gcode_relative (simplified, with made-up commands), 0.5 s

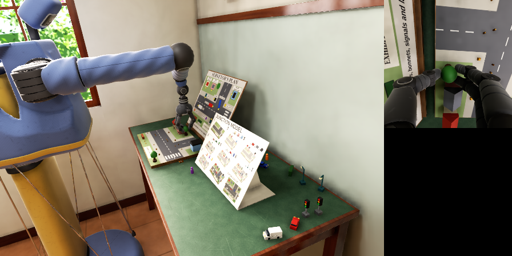R 717 177 74, -3 0 -100, -100 -7 3, 28, tips 0 -26 176, 15 24 178, -15 24 178. Base. Camera 384 -1256 702, 23 89 -39, 95 -29 -10

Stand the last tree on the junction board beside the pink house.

G91 G1 X-0.3 Y-0.3 Z-5.3 A0.0 B0.0 C0.0 S12.5
